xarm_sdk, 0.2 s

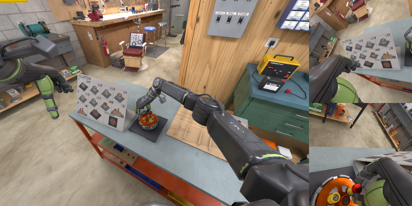R 597 -62 113, 0 0 -100, -6 100 0, 17, tips 14 31 125, 24 63 126, 6 62 126, -10 40 66, -21 39 59. L 424 195 426, 0 -1 -100, -100 0 0, 96, tips 15 12 123, 21 -106 124, 4 -106 125, -13 -107 122, -28 -104 102. Base. Camera 106 -17 657, 72 -17 -67, -22 -97 0
right.set_servo_cartesian([597.0, -62.2, 113.4, 179.9, 0.2, -176.6])
right.set_gripper_position(149)
right.move_thumb(14.5, 30.6, 124.6)
right.move_index(23.8, 62.6, 125.8)
right.move_middle(5.9, 62.3, 126.1)
right.move_ring(-9.9, 40.3, 66.3)
right.move_little(-21.3, 39.1, 59.2)
left.set_servo_cartesian([424.2, 194.6, 426.2, 179.8, -0.3, -90.0])
left.set_gripper_position(850)
left.move_thumb(15.0, 12.0, 123.1)
left.move_index(21.1, -105.6, 124.2)
left.move_middle(4.0, -106.2, 125.3)
left.move_ring(-12.6, -106.9, 121.5)
left.move_little(-28.2, -104.4, 102.2)
base.move(0.0, 0.0, 0.0)

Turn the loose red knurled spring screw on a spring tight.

right.set_servo_cartesian([597.9, -63.2, 113.9, 180.0, 0.7, -191.6])
right.set_gripper_position(10)
right.move_thumb(16.0, 37.3, 122.5)
right.move_index(23.3, 57.3, 124.3)
right.move_middle(5.9, 58.3, 124.1)
right.move_ring(-9.9, 40.3, 65.3)
right.move_little(-20.8, 38.5, 58.5)
left.set_servo_cartesian([424.1, 194.1, 426.3, 179.8, -0.3, -90.0])
